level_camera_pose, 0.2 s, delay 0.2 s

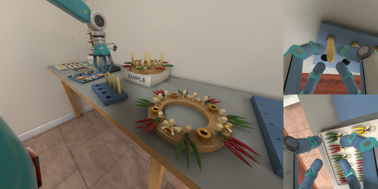R 426 -11 -71, -1 100 -1, 98 1 -18, 40, tips 0 -27 123, 26 0 123, 0 27 123, -27 0 123. L -205 132 526, 0 100 -1, 99 0 13, 27, tips 0 20 123, 21 0 123, 0 -21 123, -20 0 123. Base. Head 38 29. Camera 234, 0 48 88, 100 0 0
R607497232499600499598501482040t500500500i500500500m500500500r500500500 L449533382500600499599500513027t500500500i500500500m500500500r500500500 B500500500 E500500

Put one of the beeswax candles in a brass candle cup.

R607497232499600500598501482040 L449538381500600499599500513012t500492500i492500500m500508500r508500500
